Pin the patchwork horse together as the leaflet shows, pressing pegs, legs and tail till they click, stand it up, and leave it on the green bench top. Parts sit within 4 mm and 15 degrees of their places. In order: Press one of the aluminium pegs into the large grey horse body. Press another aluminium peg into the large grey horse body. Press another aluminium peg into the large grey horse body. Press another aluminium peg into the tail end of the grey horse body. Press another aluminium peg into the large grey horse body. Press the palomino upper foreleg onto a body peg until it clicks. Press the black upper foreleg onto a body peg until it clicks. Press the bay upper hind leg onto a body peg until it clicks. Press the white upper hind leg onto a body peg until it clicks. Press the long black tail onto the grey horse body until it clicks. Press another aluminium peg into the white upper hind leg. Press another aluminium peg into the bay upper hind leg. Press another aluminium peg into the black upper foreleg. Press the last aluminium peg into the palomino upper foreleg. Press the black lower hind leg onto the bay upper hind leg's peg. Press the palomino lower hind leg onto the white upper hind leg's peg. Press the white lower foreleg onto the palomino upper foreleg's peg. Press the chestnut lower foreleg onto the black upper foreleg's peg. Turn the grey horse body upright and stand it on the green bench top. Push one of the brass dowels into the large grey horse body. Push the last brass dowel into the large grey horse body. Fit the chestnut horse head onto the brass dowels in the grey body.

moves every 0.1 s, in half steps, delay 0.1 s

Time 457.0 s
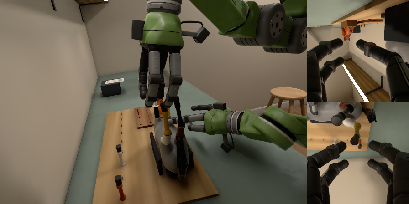C522 R499532333480598491526496403036t518474646i518526647m482526646r482474646e568507376 L522570380438522575422492438021t518504645i518467647m482467646r482607625e636566319

R500500502
hold
hold
R500504500t500504500i500495500m500496500r500504500
R500506500
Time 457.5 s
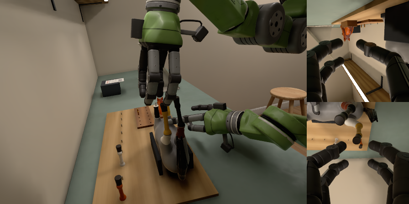C522 R499532334480598491526496403036t518474646i518526647m482526646r482474646e568507376 L522570380438522575422492438021t518504645i518467647m482467646r482607625e636566319

Rt500504500i500495500
Rt500504500i500495500m500496500r500504500
Rt500504500i500495500m500496500r500504500
Rt500504500i500495500r500504500
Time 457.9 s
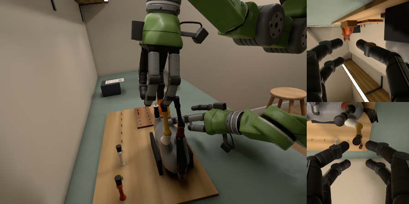C522 R499532334480598491526496403024t518480646i518520647m482521646r482479646e568508376 L522570380438522575422492438021t518504645i518467647m482467646r482607625e636566319

Rt500504500i500495500m500496500r500504500
Rt500504500i500495500m500496500r500504500
Rt500504500i500495500m500496500r500504500
Rt500504500i500495500m500496500r500504500
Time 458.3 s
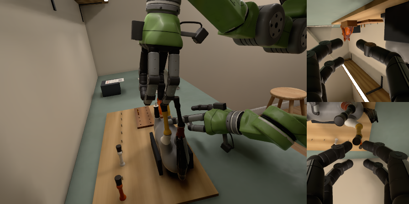C522 R499532334480598491526496403014t518485646i518514647m482517646r482484646e568508376 L522570380438522575422492438021t518504645i518467647m482467646r482607625e636566319

Rt500504500i500495500m500496500r500504500
Rt500504501i500495500m500496501r500504501
Rt500504501i500495500m500496501r500504501
Rt500505500i500495500m500496500r500505500
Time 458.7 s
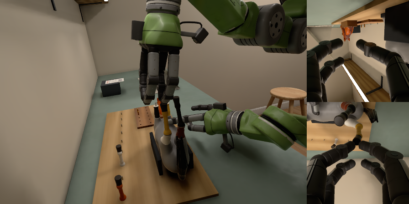C522 R499532334480598491526496403002t518490647i518508647m482512647r482488647e568508376 L522570380438522575422492438021t518504645i518467647m482467646r482607625e636566319

R500502500t500506500m500494500r500506500
R500506500m500494500r500506500
R498512500t500502499i500498499m500497499r500502499
R498516500t500505497i500491496m500494497r500506497
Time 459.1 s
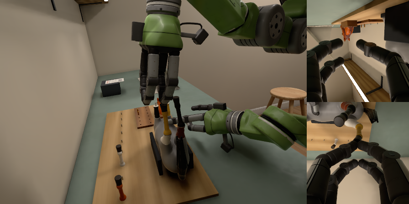C522 R499533334480597491526496404000t518493648i518507648m482507647r482493647e568508376 L522570380438522575422492438021t518504645i518467647m482467646r482607625e636566319

R498522500t500508496i500487494m500491495r500509495
R496526498t500509496i500486494m500490495r500510495
R496532498500500498500t500510496i500485493m500490495r500511495
R496538500t500511496i500483493m500489495r500512495e502518504
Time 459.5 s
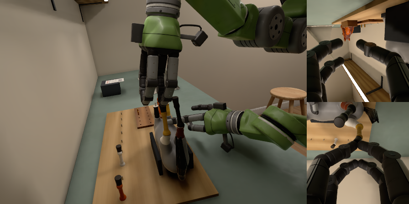C522 R498533333479597490526496404000t518493647i518507647m482506646r482494646e568509376 L522570380438522575422492438021t518504645i518467647m482467646r482608624e636566319

R498538500t500512495i500482492m500487494r500513494e504518504
Rt500513494i500481491m500486493r500514493e504520504
Rt500514494i500480491m500485493r500515493
Rt500515493i500478490m500484492r500517492
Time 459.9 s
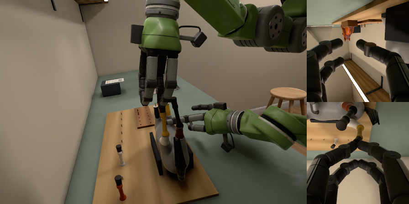C522 R498534334479597490526496404000t518492647i518507647m482506646r482495646e567509377 L522570380438522575422492438021t518504645i518467647m482467646r482609623e636565319

Rt500516493i500477489m500483491r500518491
R498538498t500517492i500476488m500481490r500519490
R498540498t500518491i500475487m500480489r500520489
R500544498i500473486m500479489r500521488
Rt501519491i500472485m500478488r500522488
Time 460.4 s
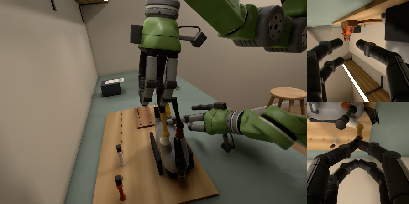C522 R498534334479597490526496404000t518493647i518507647m482506646r482495646e567509376 L522570380438522575422492438021t518504645i518467647m482467646r482608623e636565319

Rt501520490i500471484m500477487r500523486
R498546500i500470483m500476486r500524486
Rt501521489i500468482m500475485r500525485
Rt501522488i500467481m500474484r500526484
R500542500
R502530500t501513493i500478488m500484490r500516490
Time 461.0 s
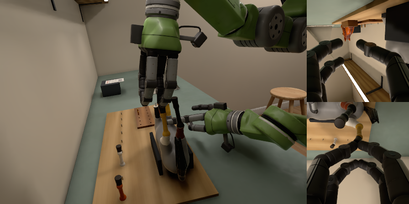C522 R498534333479597490526496404000t518493647i518507647m482505646r482495646e567509376 L522570380438522575422493438021t518504645i518467647m482467646r482608623e636565319

R502516502t501495498i500500496m500504498r500496498
R502506502t501483500i500516499m500518501r500481501
R502496502t501481501i500520500m500519502r500480502
R502486502t500482501i500520501r500483502
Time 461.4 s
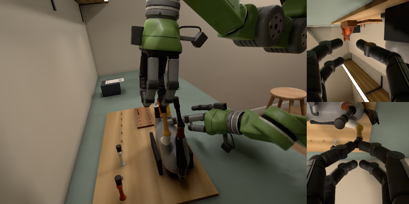C522 R499534334481598491526496404013t519484646i518513645m482513645r482487645e568509377 L522570380438522575422492438021t518504645i518467647m482467646r482608624e636566319

R502484500t500494500i500509501m500508501
R500476500
R494470502
R477484510500502502500i500499500m500501500
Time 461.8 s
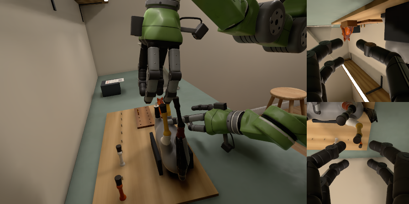C522 R498529334480598491526496404037t519474646i518526647m482525647r482475646e567505376 L522570380437522575422492437021t518504645i518467647m482467646r482608624e636566319

R458508521500504504500t500501500
R439530531499504508500
R429546536499504510500
R423552538499506510500
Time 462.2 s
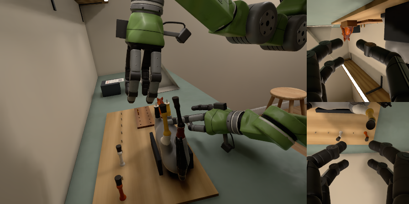C522 R489532338476597491524497403036t519474646i518526647m482526647r482475646e563506377 L522570380437522575422492437021t518504645i518467647m482467646r482608624e636566319

R423554538501506510500
R427556534501506510500
R433560531499506510500
R448570526499504510500
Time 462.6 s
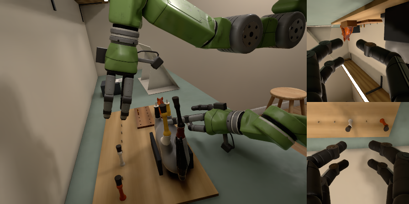C522 R473544346470595493520499402035t519474646i518526647m482526647r482475646e557512380 L522570380437522575423492437021t518504645i518467647m482467646r482608624e636566319

R462580519
R479590510500502504500
R492594503
R500588500
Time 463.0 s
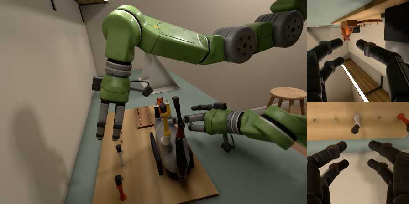C522 R465561350467594494518499402035t519475646i518526647m482526647r482475646e555518383 L522570380437522575423492437021t518504645i518467647m482467646r482608624e637566319

R500570500
R500552500
R500536500
R500522500
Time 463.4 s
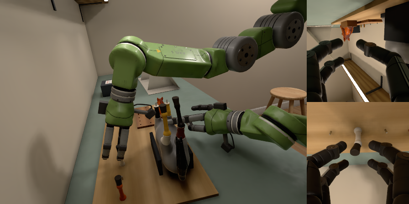C522 R465575350467594493518499402035t519475646i518526647m482526647r482475646e556525384 L522570380437522575422492437021t518504645i518467647m482467646r482608624e636566319

R500512500
hold
hold
hold
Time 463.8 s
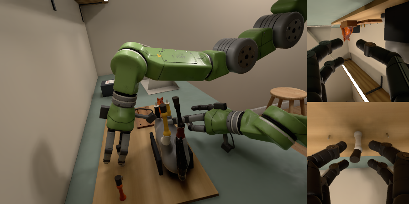C522 R465577350466594493518499402035t519475646i518526647m482526647r482475646e557526384 L522570380437522575422492437021t518504645i518467647m482467646r482608624e636566319

R500500498t500504500i500495500m500495500r500505500
hold
R500502498t500504500i500495500m500495500
Rt500504500i500495500m500495500r500505500
Rt500504500i500495500m500495500r500505500
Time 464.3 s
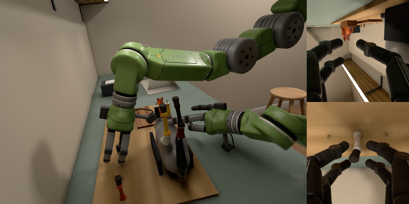C522 R465577349466594493518499402026t519479646i518521647m482521647r482479646e557526384 L522570380437522575422492437021t518504645i518467647m482467646r482608624e636566319

Rt500504500i500495500m500495500r500505500
Rt500504500i500495500m500495500r500505500
R500500500t500504500i500495500m500495500r500505500
Rt500504500i500495500m500495500r500505500
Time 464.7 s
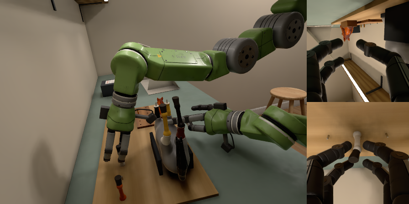C522 R465577349466594493518499402016t519484646i518516647m482515647r482485647e557526384 L522570380437522575422492437021t518504645i518467647m482467646r482608624e636566319

Rt500504500i500495500m500495500r500505500
Rt500504500i500495500m500495500r500505500
Rt500499500i500499500m500494500r500505500
Rt500499500m500494500r500505500
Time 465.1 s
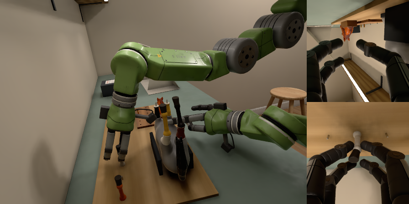C522 R465577349466594493518499402009t519487647i518512647m482510647r482490647e557526384 L522570380437522575422492437021t518504645i518467647m482467646r482608624e636566319

Rt500501500i500498499m500497500r500503500
Rt500508498i500489496m500492496r500508496
Rt500514495i500481491m500484491r500516491
R500496500t500517492i500475487m500479487r500521487
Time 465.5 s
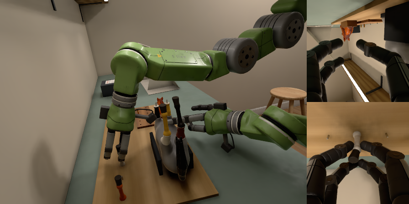C522 R465577349466594493518499402007t519487647i518511647m482506647r482494646e557526384 L522570380437522575422492437021t518504645i518467647m482467646r482608624e636566319

R500490500
R500478500t500516492m500479488r500520489
R500464500i500476488
R498442500m500480489
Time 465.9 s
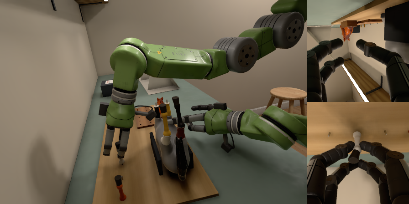C522 R466574349466594493518499402006t519488646i518510646m482505645r482495645e557525384 L522570380437522575423492437021t518504645i518467647m482467646r482608624e636566319

R500428500e492464497 Le500502500
R502414500e490458497
R506410502e492458497 Le500500500
R515412509e500466502 Le500502500
